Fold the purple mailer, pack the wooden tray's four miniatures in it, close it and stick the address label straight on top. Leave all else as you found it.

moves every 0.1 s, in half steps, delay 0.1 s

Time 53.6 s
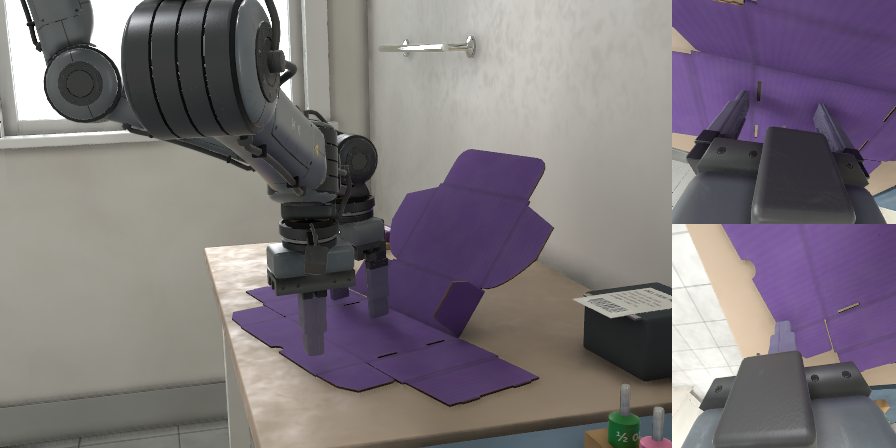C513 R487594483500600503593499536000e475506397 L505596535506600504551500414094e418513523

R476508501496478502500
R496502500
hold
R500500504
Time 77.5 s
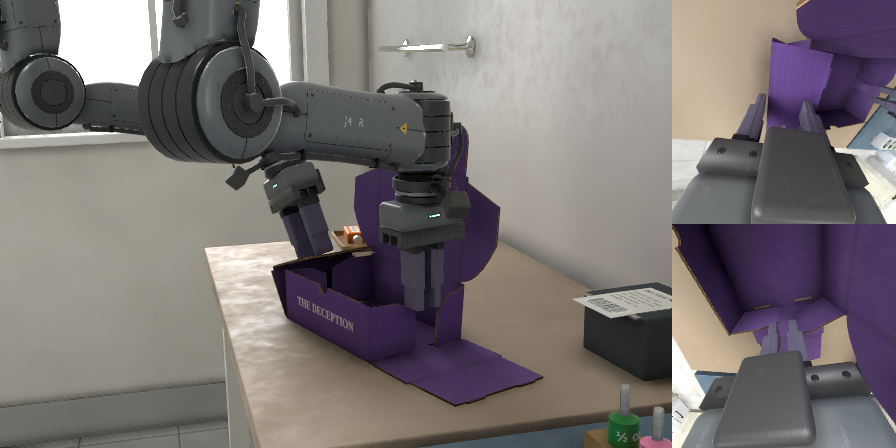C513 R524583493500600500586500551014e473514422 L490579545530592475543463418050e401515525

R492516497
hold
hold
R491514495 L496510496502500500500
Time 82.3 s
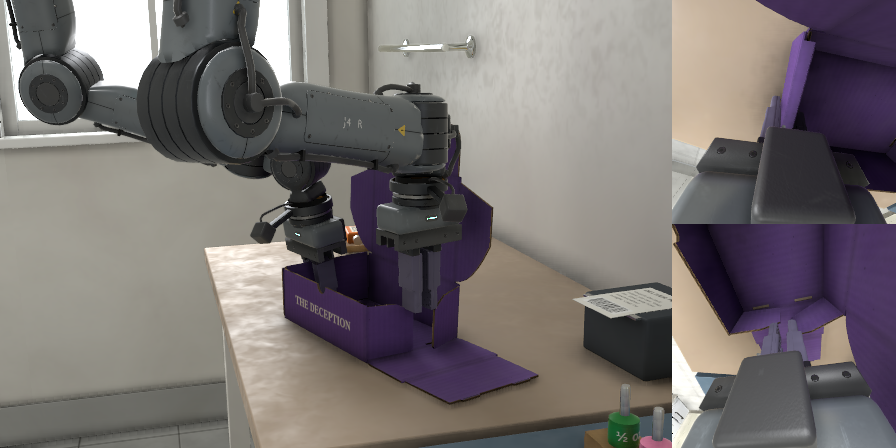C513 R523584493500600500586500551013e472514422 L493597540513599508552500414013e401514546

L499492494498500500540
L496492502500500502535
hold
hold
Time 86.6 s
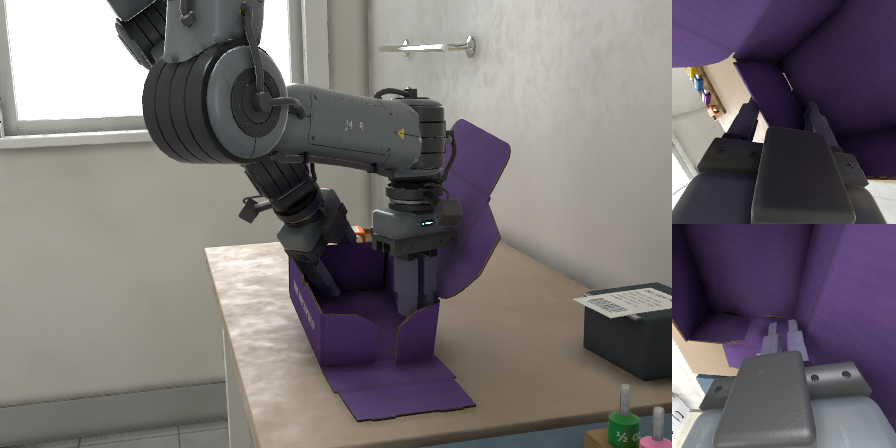C513 R522585494500600499586500551014e474514421 L500586540538580546453559435064e430496574

R490504513500506500500 L491534505470474499500e470512499
R481506510500516500500 L490522497459452503460e460528477
R471510511500522502500 L491516491453440507490e445544457
R456514515500524502500 L483522488450438510490e439554438
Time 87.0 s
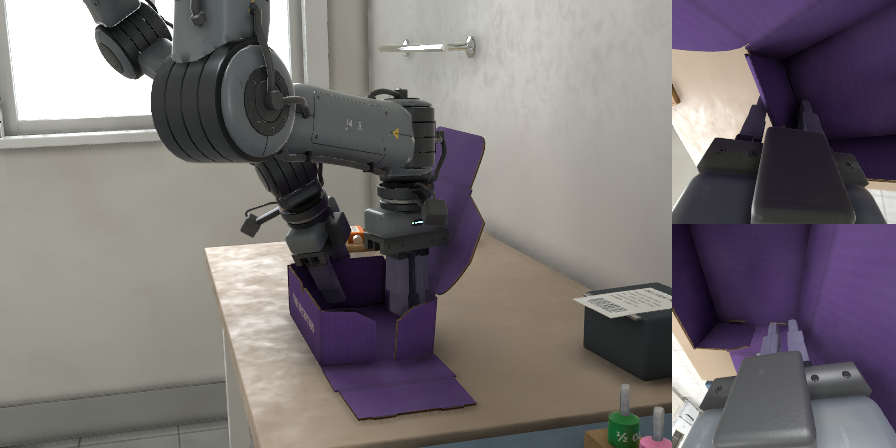C513 R519586497501600500590500544015e475514421 L499591541530590530475538411040e422498574

R444516512500528500500 L479528489452440511490e452548430
R441520503500530500500 L479528489456446511490
R454518501502524500500 L493512495467458506460
R477510503502512500500 L496506500486480502465
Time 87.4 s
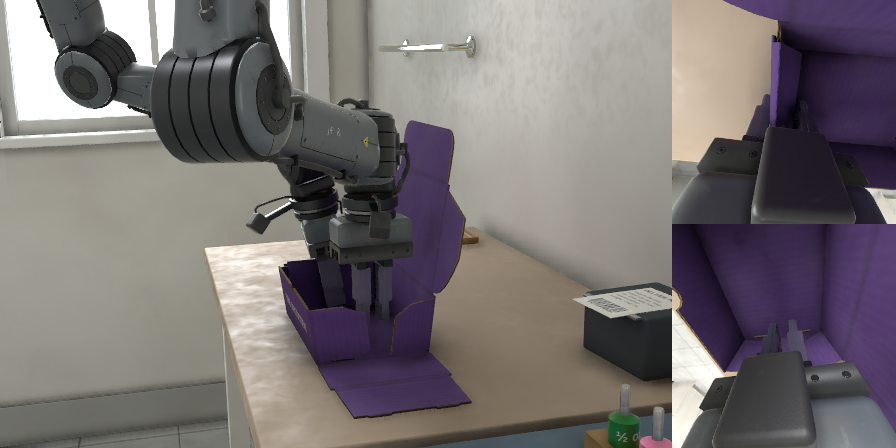C513 R507590499500600499597500525015e476514418 L496594539515599506516503401028e410508560

hold
hold
hold
L498504498500500500500
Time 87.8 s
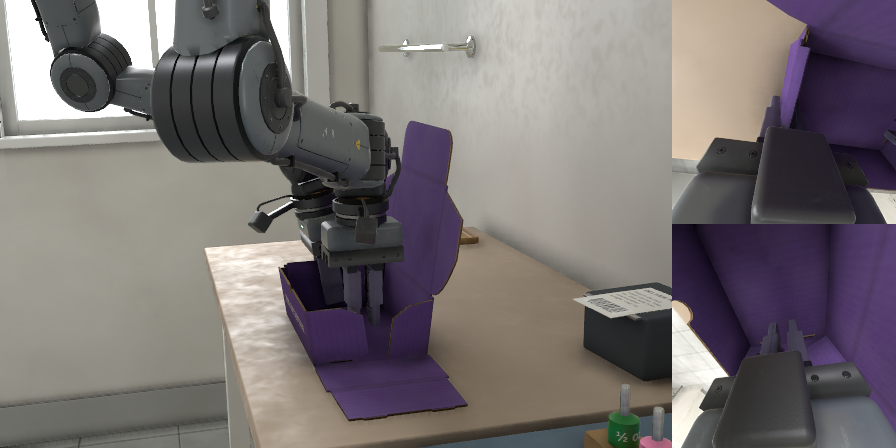C513 R506590499500600500598500522015e476513417 L496595539514599503521500402013e409510558

R500500498
hold
hold
R500500498
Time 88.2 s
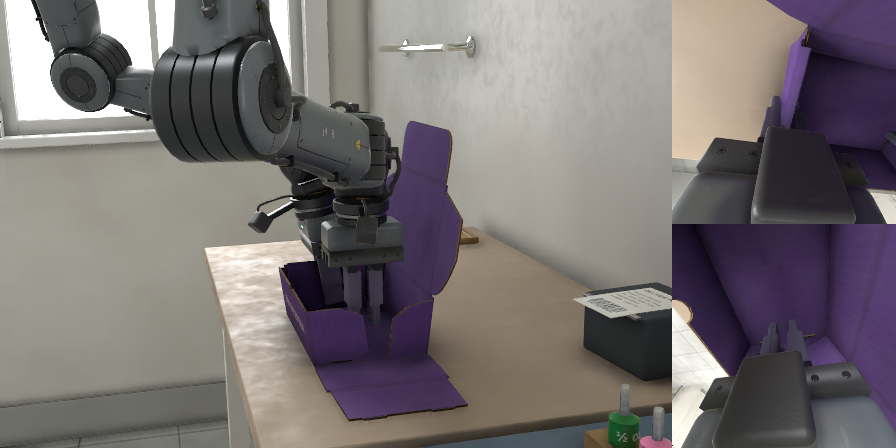C513 R506590499500600500598500522015e476513417 L496595540514599503521500402013e409510558

hold
hold
R511506505500490500540 L496500500500488500500
R523512513500478500540 L492498503500478500500
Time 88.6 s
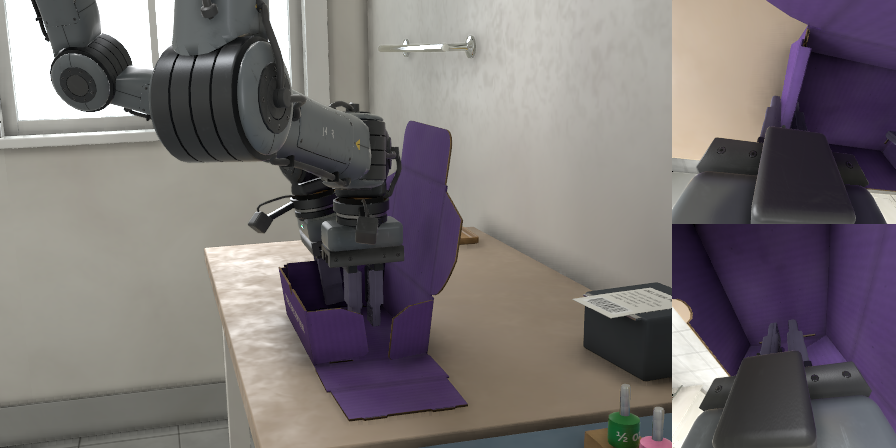C513 R506591499500600500597500523015e476513417 L496595540514599504523500403013e409510558

R532516522500470500540 L491498505498472500500
R533516524500468500540 L491500505498468500500
R532516522500470500540 L494502503500470500500
R524516517500474500530 L494502499500474500512
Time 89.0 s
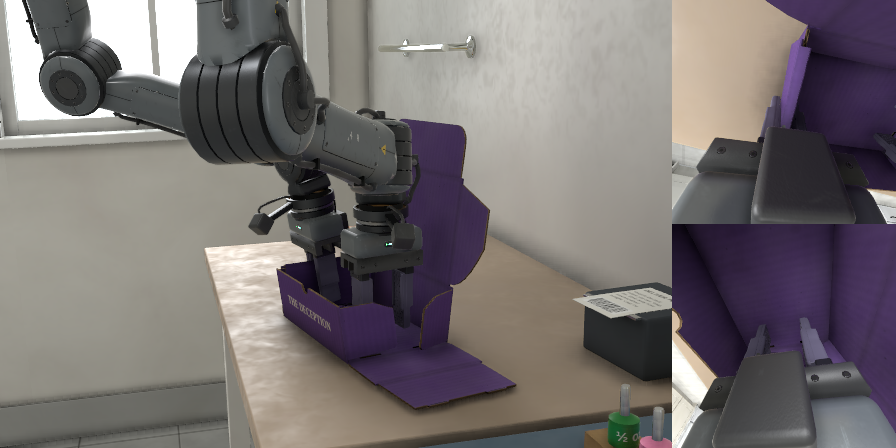C513 R513594504500600500590500544052e481514423 L494595541513599506544500410013e406511555

R507520509 L496502500
R492526499 L498502500500496500500
R490526497
R496520498 L500502502502500498500
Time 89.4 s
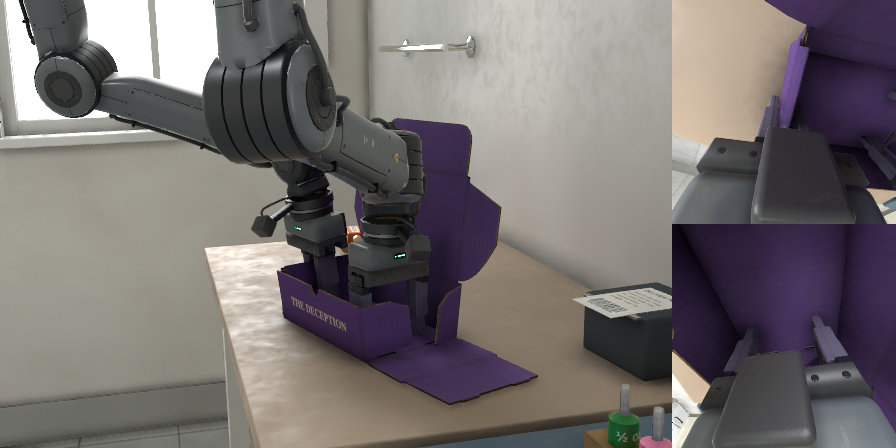C513 R515598505500600500586500552074e485515426 L493595540512599508552500415023e405512553

R496522498 L501502512516500488500
L502500518529500477500
L502498520534498472500
L506496519534496468500
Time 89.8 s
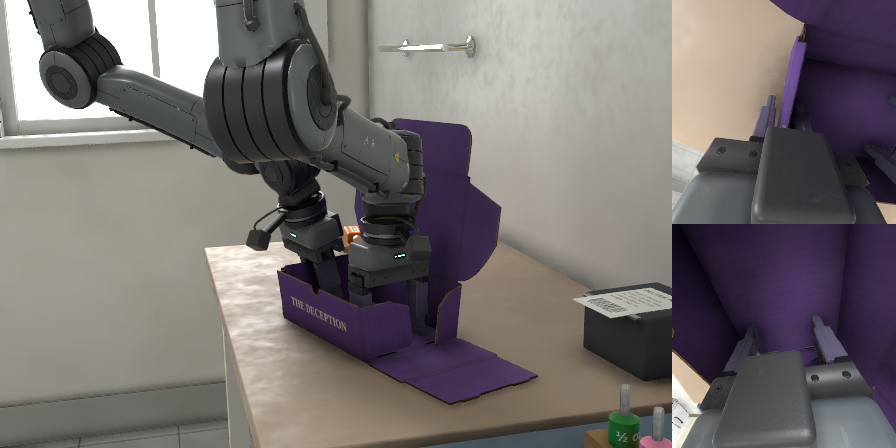C513 R515598505500600500586500552074e485515426 L494595542524595522553506415025e404509561

L508496521530496469500
L506498519521496476500e549476530
L502502516514498484500
L499510512510500487500
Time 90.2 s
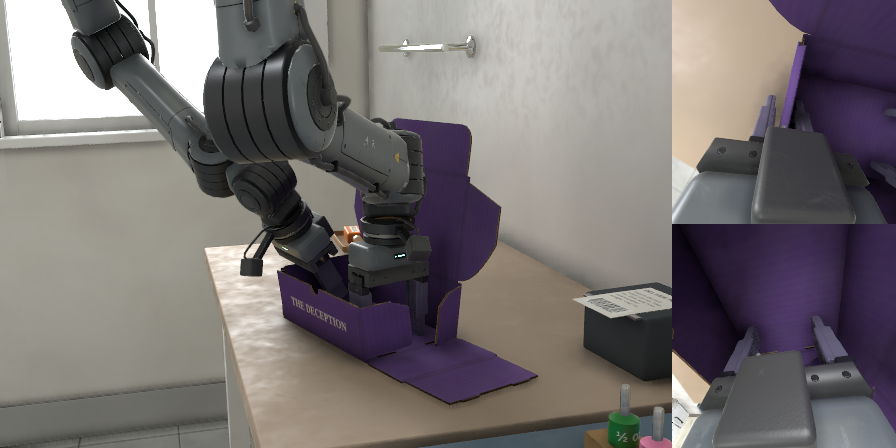C513 R515598505500600500586500552074e485515426 L496594544541583538557509418025e413502572

L497518512507500491500
L493522511
L493524511
hold
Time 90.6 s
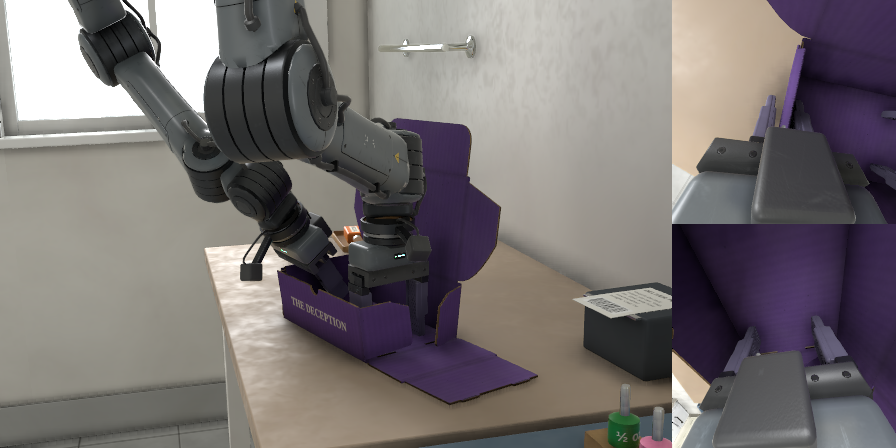C513 R515598505500600500586500552074e485515426 L497594544544581539557508418025e415501573

hold
L493522511
hold
hold
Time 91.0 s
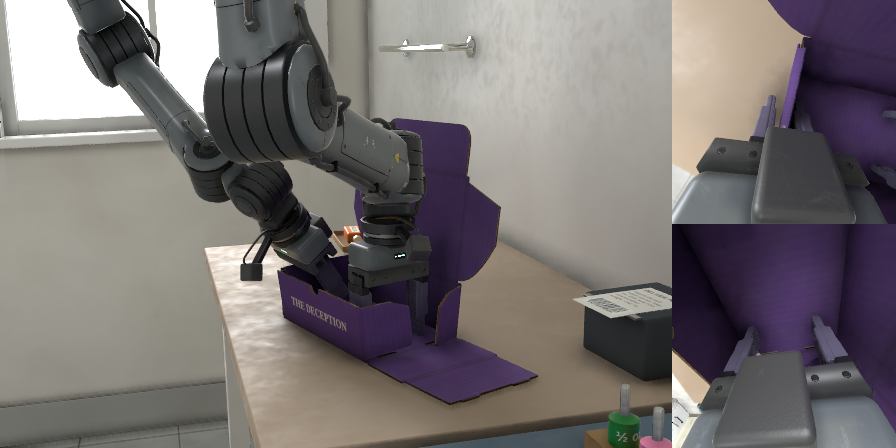C513 R515598505500600500586500552074e485515426 L497594544544581539557508418025e415501573

hold
hold
R496478498500502500465
R499434494500506500500
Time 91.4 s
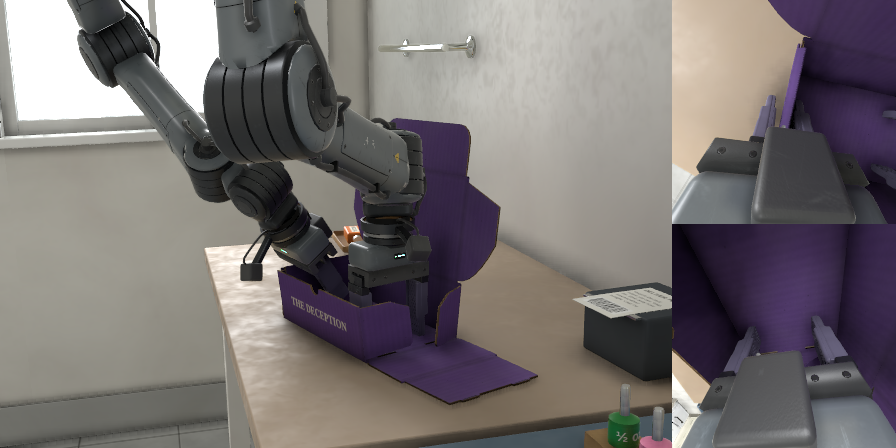C513 R514598505500600500586500551074e485515426 L497594544544581539557508418025e415501573

R510408483500510500500
R524416465500514500500
R539448444500520500500
R546482433498520500500
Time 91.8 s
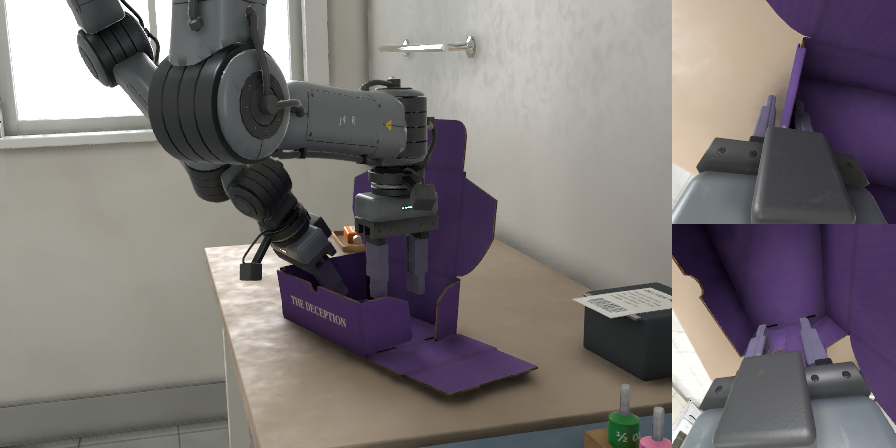C513 R518580500500600501590500544040e474515424 L496594545544581539557508418025e415501573

R532506453498514500500
R512518483 L495520507
R500518498 L495510505506498497500
R498514502500498500489 L493502505506498499500
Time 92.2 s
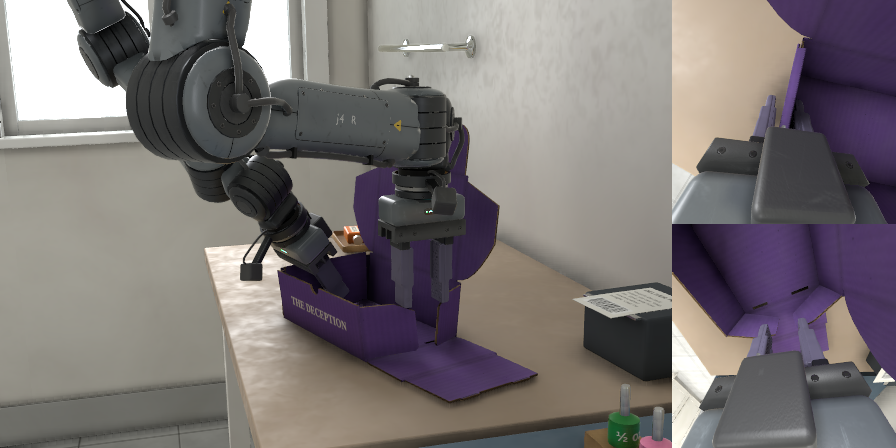C513 R524582492500600500593500536039e470514423 L497594544544581539557508418025e415501573

R494512503500494500500 L494502503
R489512505500488500478 L496504502
R487514507500482500500 L498504502
R483516508500478502500
